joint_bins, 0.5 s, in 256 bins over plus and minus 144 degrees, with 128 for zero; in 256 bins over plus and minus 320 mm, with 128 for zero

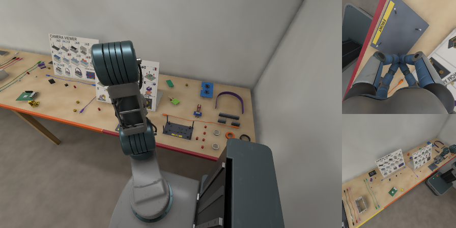R joints 59 2 3 136 0 41 41, 280 -373 71, 0 0 -100, -19 -98 0, 7, tips 0 -13 156, 13 0 156, 0 13 156, -13 0 156. Torso joints 553. Base. Head -74 50. Camera -39 89 720, 17 -61 -77, -96 -27 0

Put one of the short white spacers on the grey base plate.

128 128 130 129 128 126 128 0 128 128 128 128 128 128 128 128 128 128 128 128 128 128 128 128 128 128
